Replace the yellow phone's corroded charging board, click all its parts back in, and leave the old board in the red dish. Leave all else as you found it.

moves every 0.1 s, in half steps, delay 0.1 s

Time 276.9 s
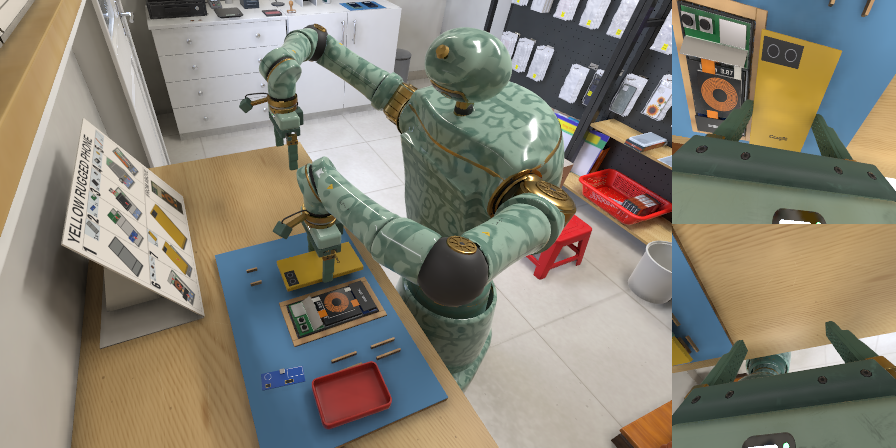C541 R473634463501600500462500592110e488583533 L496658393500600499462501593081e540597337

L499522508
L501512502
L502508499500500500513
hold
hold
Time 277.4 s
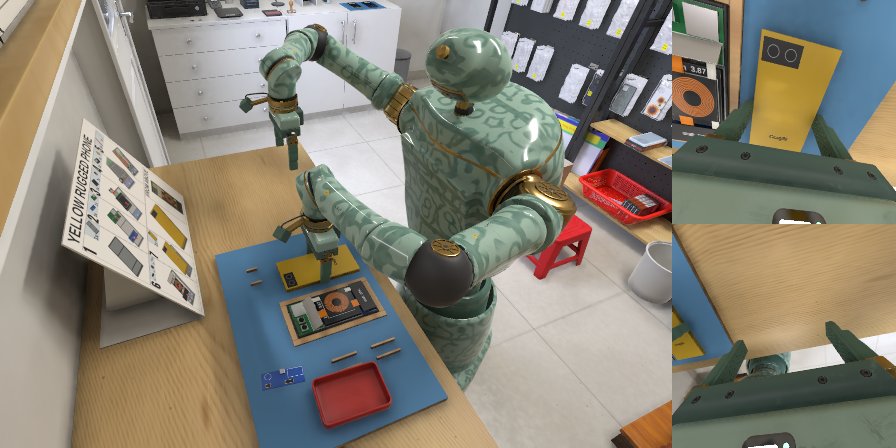C541 R473634463501600500462500592110e488583533 L496662395500600499462501592089e539600338

hold
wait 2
L503484500
L509470495
L527458479
L546456462500500500490e545482458
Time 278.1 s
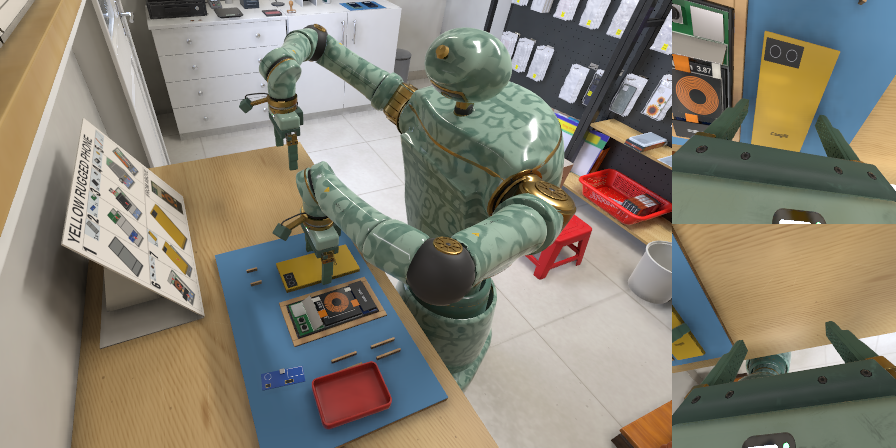C541 R473634463501600500462500592110e488584533 L497659394500600499462501593094e541596336

L561466449e559486449
L568480441
L570492441
L566498445
L552506457500500497500
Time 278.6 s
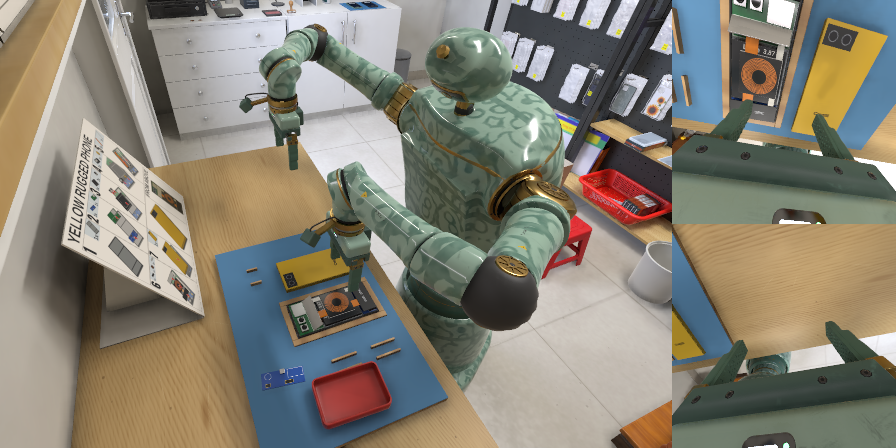C541 R473634463501600500462500592110e488584533 L512652381499600499462500593084e556594324

L539514468
L520516483
L506512495
hold
hold
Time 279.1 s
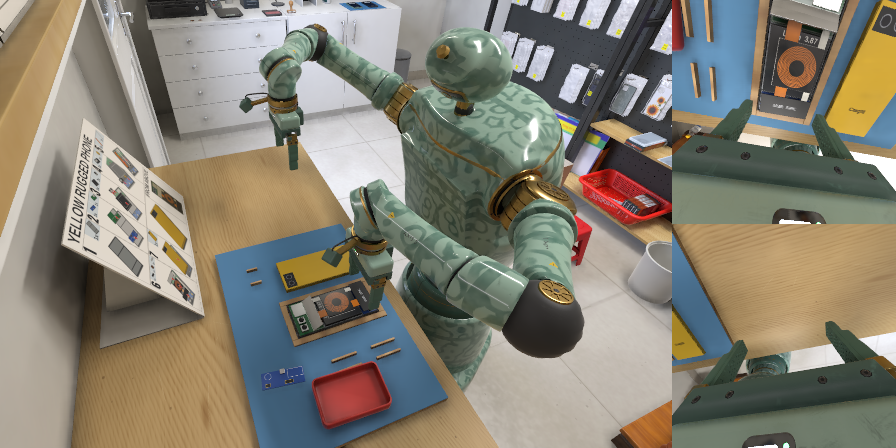C541 R473634463501600500462500592110e488583533 L520656374500600499462500593084e565597318

hold
hold
hold
L500510500
L500520500
L502522499
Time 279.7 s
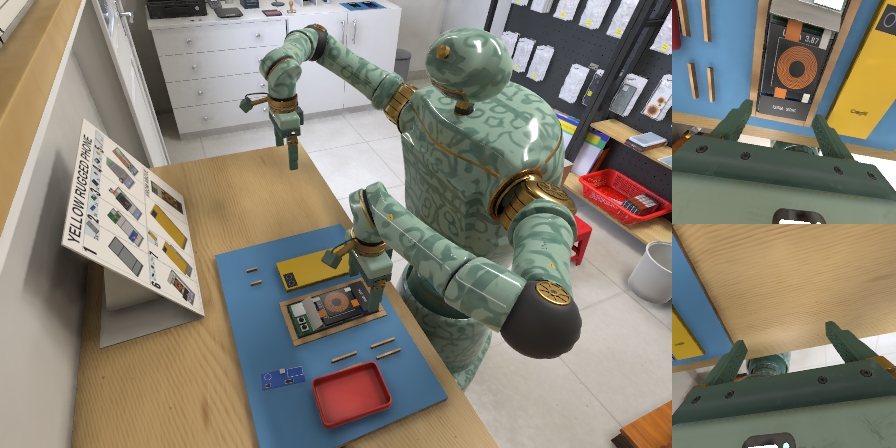C541 R473634463501600500462500592110e488583533 L520658374500600499462501593084e564598318

L502518499
L501512502
L501506502
hold
hold
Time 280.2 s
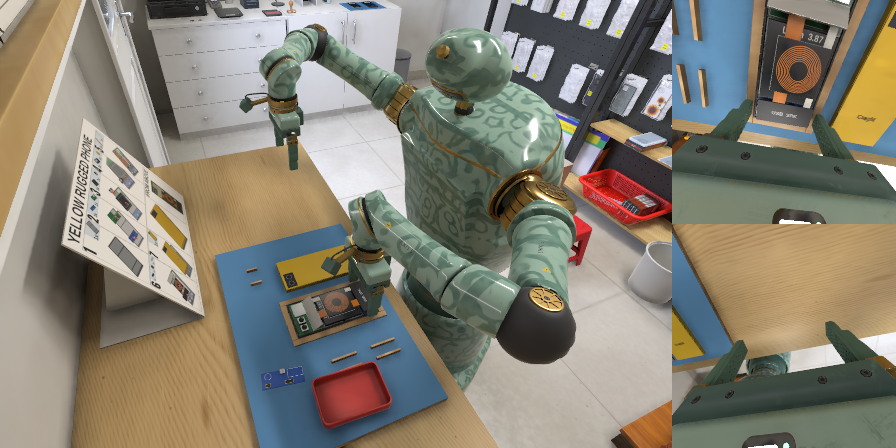C541 R473634463501600500462500592110e488583533 L520661374500600499462501593084e564600318

L500500500500498500460
L500500500500498500460
L501498502500500500460
L501498502500500500490
L501498502500500500490
L502498499500496500490
L502498499500490500500
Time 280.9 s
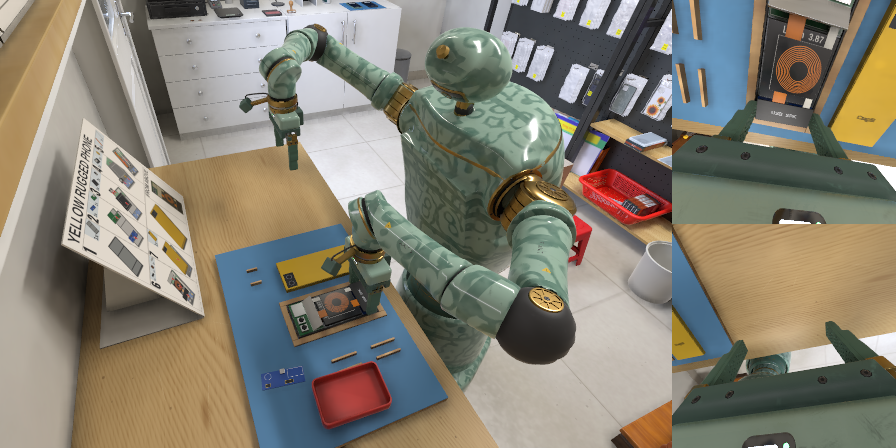C541 R473634463501600500462500592110e488583533 L520661374500600500461500592073e564600318

L502496499500488500500
L502496499500488500500
L501496502
hold
hold
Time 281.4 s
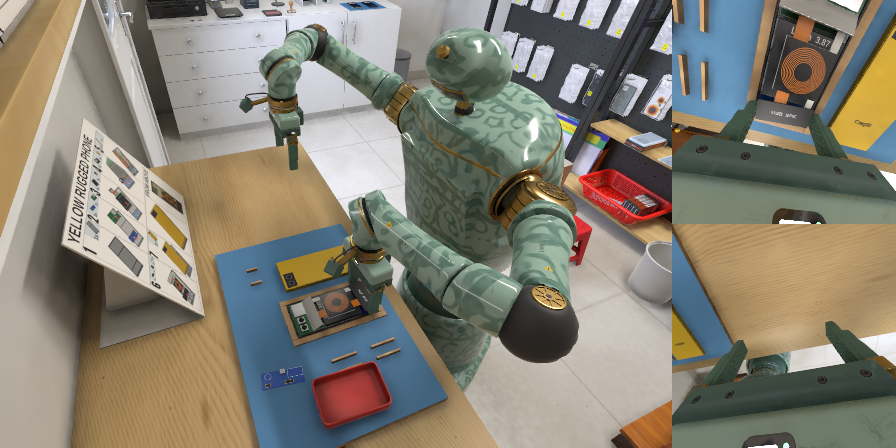C541 R473634463501600500462500592110e488583533 L520660374500600500454500589073e564599318

hold
L500488500500508500500
L502476496500516500500
L513466478500512500500
L523462456
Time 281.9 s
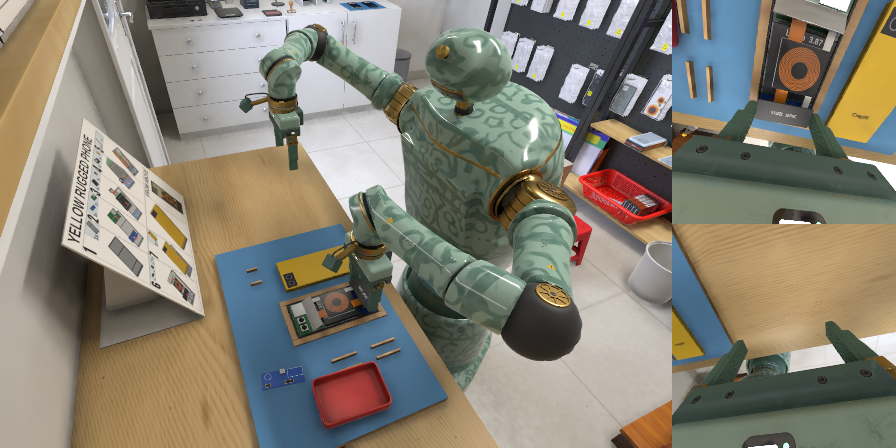C541 R473634463501600500462500592110e488583533 L521656372500600500461500592073e567597317

L533474434500502500500
L539490418
L541510413
L539522420
L529532440
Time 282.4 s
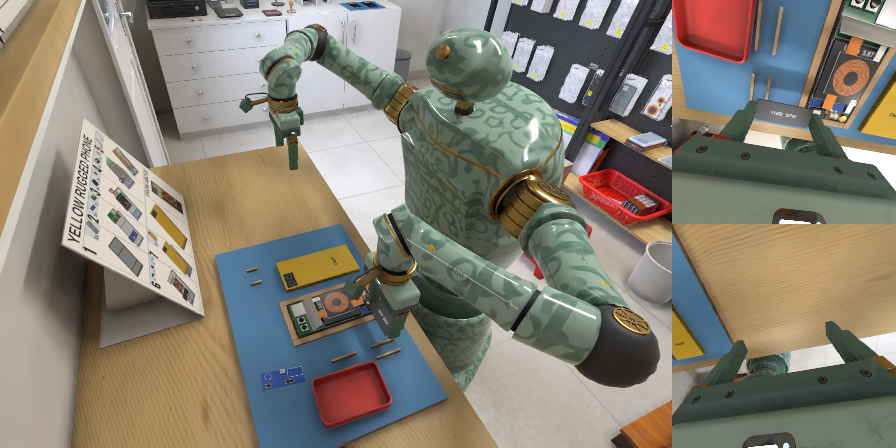C541 R473634463501600500462500592110e488583533 L529654354500600500462500593073e585600311

L518536460
L510532481
L503522495
L503512500
L501508502500500500511
